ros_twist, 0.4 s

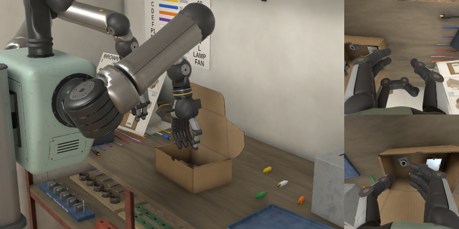R 511 -25 985, 4 -18 -98, 8 98 -18, 36, tips 0 -27 145, 23 26 146, 0 26 147, -23 26 147. L 474 212 1036, 15 -1 -99, 7 100 0, 44, tips 0 30 147, 23 -31 146, 0 -31 147, -23 23 93. Base. Camera -498 -1326 1591, 56 77 -30, 81 -59 -1

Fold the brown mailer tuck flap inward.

right_twist: {linear: {x: -0.004, y: -0.021, z: 0.004}, angular: {x: 0.10, y: -0.01, z: 0.00}}
right_gripper: {position: 0.037}
right_thumb: {thumb_x: 0.000, thumb_y: -0.003, thumb_z: 0.000}
right_index: {index_x: 0.000, index_y: 0.000, index_z: 0.000}
right_middle: {middle_x: 0.000, middle_y: 0.000, middle_z: 0.000}
right_ring: {ring_x: 0.000, ring_y: 0.002, ring_z: 0.001}
left_twist: {linear: {x: 0.011, y: -0.002, z: 0.005}, angular: {x: -0.12, y: 0.05, z: 0.08}}
left_gripper: {position: 0.043}
left_thumb: {thumb_x: 0.000, thumb_y: -0.004, thumb_z: -0.001}
left_index: {index_x: 0.000, index_y: 0.000, index_z: 0.000}
left_middle: {middle_x: 0.000, middle_y: 0.000, middle_z: 0.000}
left_ring: {ring_x: 0.000, ring_y: -0.010, ring_z: 0.028}
cmd_vel: {linear: {x: 0.000, y: 0.000}, angular: {z: 0.000}}
